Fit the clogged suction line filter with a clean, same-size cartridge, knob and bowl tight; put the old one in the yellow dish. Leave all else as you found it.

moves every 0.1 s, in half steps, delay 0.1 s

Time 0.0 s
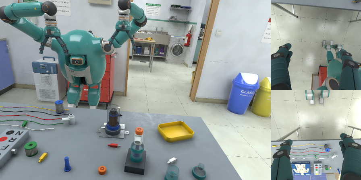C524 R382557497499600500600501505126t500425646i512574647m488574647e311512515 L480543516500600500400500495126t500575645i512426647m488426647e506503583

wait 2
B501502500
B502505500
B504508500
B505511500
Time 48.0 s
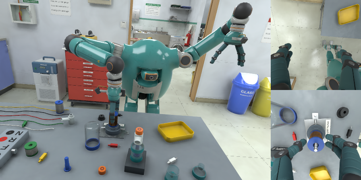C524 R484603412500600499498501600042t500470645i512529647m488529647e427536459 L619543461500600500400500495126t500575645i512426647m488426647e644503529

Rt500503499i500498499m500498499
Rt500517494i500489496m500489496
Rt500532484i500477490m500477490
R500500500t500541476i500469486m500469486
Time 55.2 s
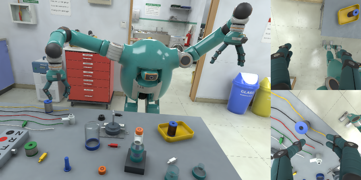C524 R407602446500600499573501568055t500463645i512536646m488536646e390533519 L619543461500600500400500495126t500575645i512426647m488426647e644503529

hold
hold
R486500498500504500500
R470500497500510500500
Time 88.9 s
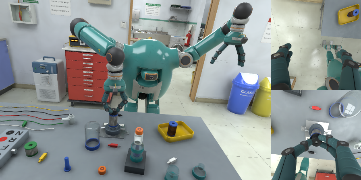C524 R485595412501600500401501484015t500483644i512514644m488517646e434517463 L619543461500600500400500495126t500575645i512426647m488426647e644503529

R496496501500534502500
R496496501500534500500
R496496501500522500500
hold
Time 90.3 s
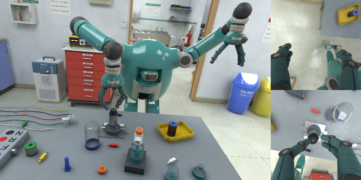C524 R480587406501600500411500454043t500469645i512528646m488530646e433517463 L619543462500600500400500495126t500575645i512426647m488426647e644503529

R455502431502396500500i500516500
R454510433500396502500i500509500
R458512438498400502500e520534475
R466518450498416500500e520530477
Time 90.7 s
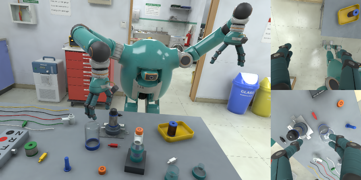C524 R471589392500600501467501406072t500455646i512544647m488544647e437526458 L619543461500600500400500495126t500575645i512426647m488426647e644503529

R474522461500434500500e519526483
R485516479500460502500e510518490
R495506493500484502500
R500498498
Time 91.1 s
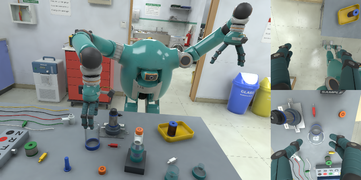C524 R467592386500600501499501400073t500455646i512545647m488544647e439530455 L619543461500600500400500495126t500575645i512426647m488426647e644503529

hold
R502502500
R500514500
R500528500
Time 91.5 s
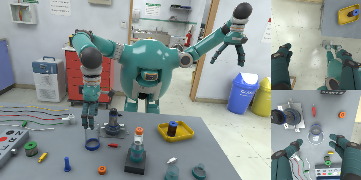C524 R468593386500600501499501400073t500455646i512545647m488544647e439530455 L619543461500600500400500495126t500575645i512426647m488426647e644503529

R500540500
R500546500
R500544500
R500538500
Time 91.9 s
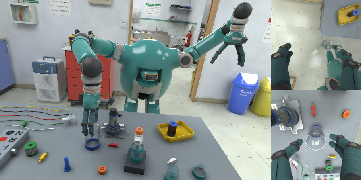C524 R467602386500600501499501400073t500455646i512545647m488544647e438535454 L619543461500600500400500495126t500575645i512426647m488426647e644503529

R500520500
hold
R500500500
hold
Rt500503500i500497500m500497500
Rt500511500i500489500m500489500
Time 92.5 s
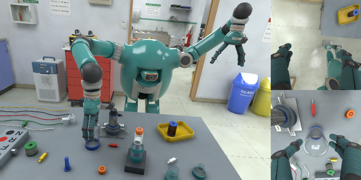C524 R468605386500600501499501400073t500455646i512545647m488544647e438536454 L619543461500600500400500495126t500575645i512426647m488426647e644503529

Rt500511500i500488500m500488500
Rt500512500i500488500m500488500
Rt500503499i500498499m500498499
Rt500519495i500487497m500486497
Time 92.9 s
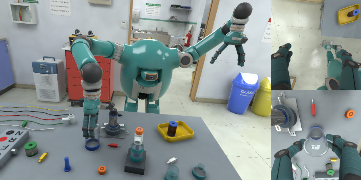C524 R468605386500600501499501400052t500465646i512533647m488534647e438536454 L619543461500600500400500495126t500575645i512426647m488426647e644503529

Rt500535486i500474492m500473492
Rt500544479i500466488m500464487
R500498500t500542480
R500484500500494500500t500542479i500464487m500462486
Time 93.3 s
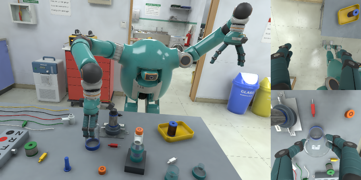C524 R468605386500600501499501400048t500468645i512533646m488534646e438536454 L619543461500600500400500495126t500575645i512426647m488426647e644503529

R500466500500486500500e503480507
R502452502500454500500t500542480e503474507
R502446502500418500500
R503446505500396500500
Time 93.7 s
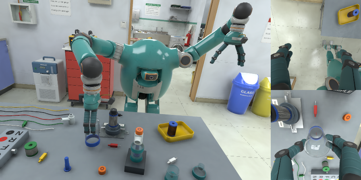C524 R468598387500600501524501403048t500469644i512533646m488534646e438532455 L619543461500600500400500495126t500575645i512426647m488426647e644504529

R505444507500390500500
R508448512502388500500e501480506
R510448514502388500500e498480510
R513450518500388500500e494480509
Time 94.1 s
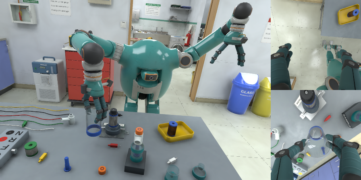C524 R469585389500600500587500451048t500469644i512533646m488534646e437528456 L619542461500600500400500495126t500575645i512426647m488426647e644503529

R514456523500388502500e490484510
R520456528500386500500e490484510
R521462532502388500500e490486510
R523468534502388500500e488492510
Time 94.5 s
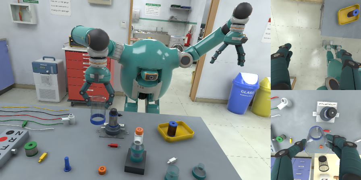C524 R472576394500600500595500532048t500469644i512533646m488534646e435525459 L619543461500600500400500495126t500575645i512426647m488426647e644503529

R526472537500388500500e486490512
R527480543500388500500e484492511
R529478543500388500500e486494510
R529486543502388500500e489500506
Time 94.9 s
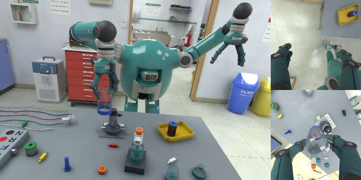C524 R478570403500600499539501592048t500469644i512533646m488534646e432523461 L619543461500600500400500495126t500575645i512426647m488426647e644503529

R529492543502390500500e489502506
R525506535500404500500e489506504
R516520525500424500500e490512500
R508516514502456500500e494510499
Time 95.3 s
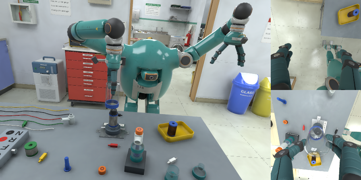C524 R483570411500600499465501594048t500469644i512533646m488534646e429525462 L619543461500600500400500495126t500575645i512426647m488426647e644503529

R501506504502484498500e498504500
R500502500
hold
R500500500500500500500
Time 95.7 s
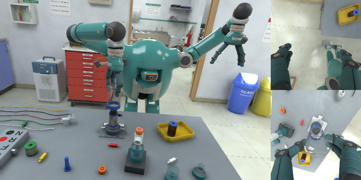C524 R484572412501600500453500588048t500469644i512533646m488534646e429525462 L619543461500600500400500495126t500575645i512426647m488426647e644504529

R500518500500490500500
R502540500500478500500
R500570498500482500500
R500590498
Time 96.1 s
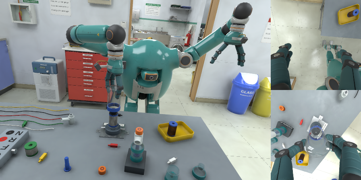C524 R484578412501600500445500583048t500469644i512533646m488534646e428529461 L619543461500600500400500495126t500575645i512426647m488426647e644504529

R500584500e490528496
R500564502
R500544502498500500500
R500532502
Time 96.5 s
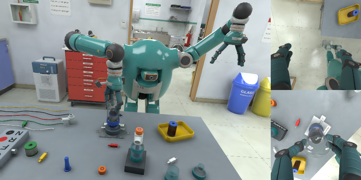C524 R484594412500600500444500583048t500469644i512533646m488534646e426535460 L619543461500600500400500495126t500575645i512426647m488426647e644503529

R500514500
R500506500
hold
hold
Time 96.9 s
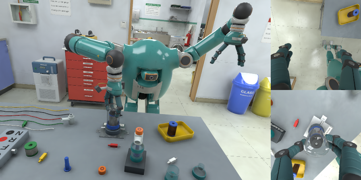C524 R484597412500600500444501583047t500468645i512532646m488533646e426536460 L619543461500600500400500495126t500575645i512426647m488426647e644503529

R500502502500548500500
R500502502500596500500e499490504
R500504502500614500500
R500504502500616500500
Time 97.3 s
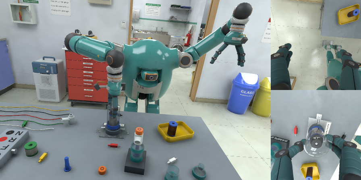C524 R484597412500600500496500600047t500468645i512532646m488533646e427534460 L619543461500600500400500495126t500575645i512426647m488426647e644504529

R500502502498616500500e502488502
R500502502498616500500
R500504500500616500500
R500504500500616500500e506486501
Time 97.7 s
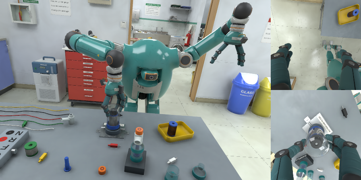C524 R484597412500600500573500569047t500468645i512532646m488533646e427533460 L619543462500600500400500495126t500575645i512426647m488426647e644503529

R500502500498616500500
R500502500498616500500
R500502500500616500500e504492501
R500502498502616500500
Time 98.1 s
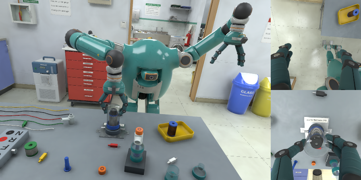C524 R484597412500600500599500489047t500468645i512532646m488533646e428530461 L619543462500600500400500495126t500575645i512426647m488426647e644503529

R500502498500614500500e508486499
R500502498500616502500
R500502498500616500500
R498502498500616500500e506486503
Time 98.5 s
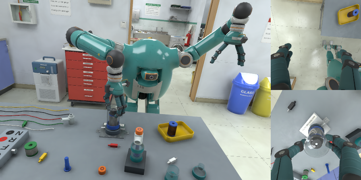C524 R484597413500600500557500418047t500468645i512532646m488533646e428528461 L619543462500600500400500495126t500575645i512426647m488426647e644503529

R498502498500614500500
R498502498502616500500
R498502498502616500500e508486501
R498502500500616500500
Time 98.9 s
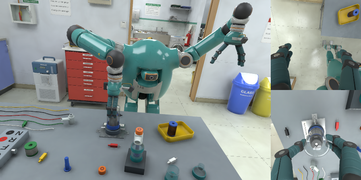C524 R484597412500600501475501403047t500468645i512532646m488533646e430525461 L619543462500600500400500495126t500575645i512426647m488426647e644503529

R498502500500616500500
R498502500500616500500e508484503
R498502500502614500500
R498502500502614498500e510482504
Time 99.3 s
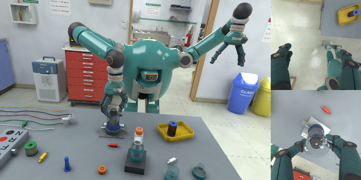C524 R485597412500600500410500456047t500468645i512532646m488533646e432522462 L619543461500600500400500495126t500575645i512426647m488426647e644503529

R496502499500616498500
R498502502500608500500
R498502502500570500500
hold
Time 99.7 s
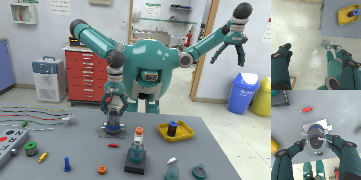C524 R484598412500600500403500526047t500468645i512532646m488533646e433519463 L619543461500600500400500495126t500575645i512426647m488426647e644503529

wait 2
Rt500523493i500481495m500480495
R498500502t500501500i500499500m500499500
Rt500499500i500501500m500501500
R500500502500492498500t500498500i500503500m500503500
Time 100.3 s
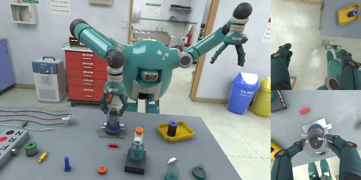C524 R484597412500600500404500527052t500465645i512533646m488534646e433519463 L619543461500600500400500495126t500575645i512426647m488426647e644503529

R500500502500454500500t500498500i500504500m500504500e496504499
R500502500500412500500t500495500i500507500m500506500
R498502500500390500500t500494500i500505500e492514497
R498500500500388500500t500496500
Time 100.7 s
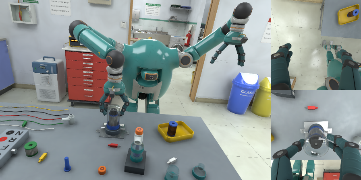C524 R484598412500600500404501474062t500460645i512539646m488539646e432521462 L619543461500600500400500495126t500575645i512426647m488426647e644503529

R500498500500388500500
R500500500500386500500e494514497
R500498500500386500500
R500496500500388502500
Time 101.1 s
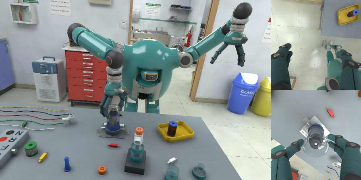C524 R484597412501600501456501410064t500459645i512540646m488540646e430524462 L619543461500600500400500495126t500575645i512426647m488426647e644504529

R500498500500388502500e496510497
R500500500500388500500
R500500500500386500500
R498502500500388500500e496512497
